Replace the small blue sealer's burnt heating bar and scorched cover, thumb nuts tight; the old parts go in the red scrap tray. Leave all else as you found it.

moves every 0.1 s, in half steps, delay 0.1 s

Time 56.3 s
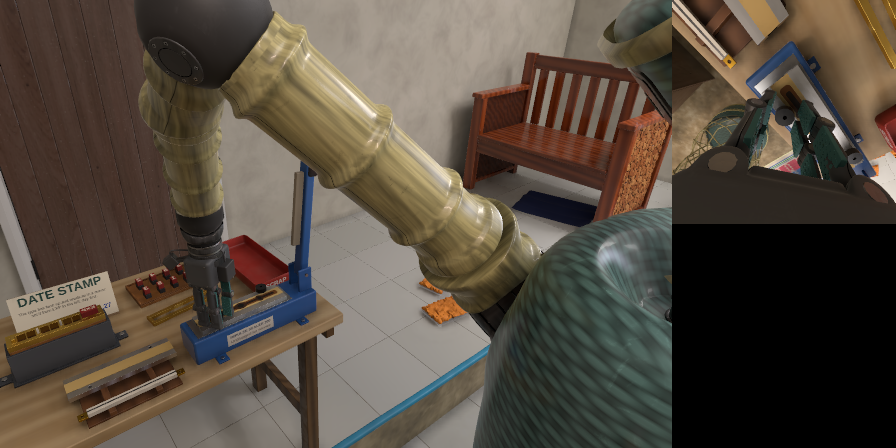C527 R439646441500600500536500593032e473505362

R500500500500516500500
hold
hold
R501498498500496500482
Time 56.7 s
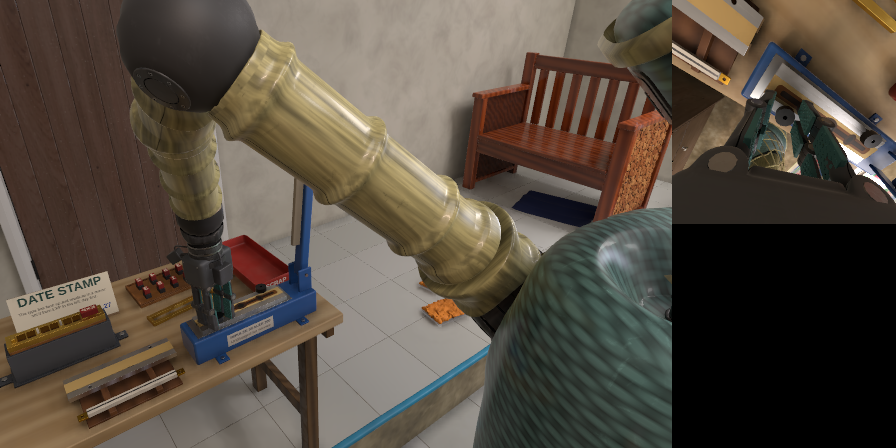C527 R439646441500600500554500584032e471508358

R501498498500488500500
R503500500500456500500
R498500499498422499500
R498500499498400499500
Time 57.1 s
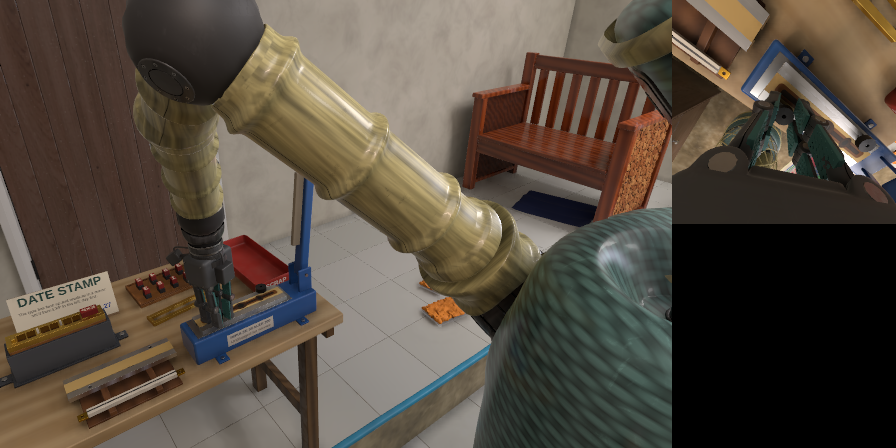C527 R439646441500600500541500591021e473505361

R500500497498392499500
R500500500498390499492
R500502500497388498500
R500502500497388498500
